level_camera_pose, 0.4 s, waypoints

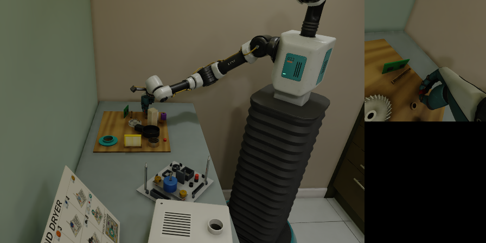R -149 716 1408, 0 100 0, -34 0 94, 7, tips 15 34 124, 25 56 126, 7 56 125, -10 41 57, -21 41 52. Base. Camera 761, 4 48 88, 100 -8 0
R463679602500600500466500594007t500500500i500500500m500500500r500500500l500500500 B500500500

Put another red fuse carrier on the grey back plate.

R463659597501600500465500594000t502512496i498493497m500494497r499501499 B500499500
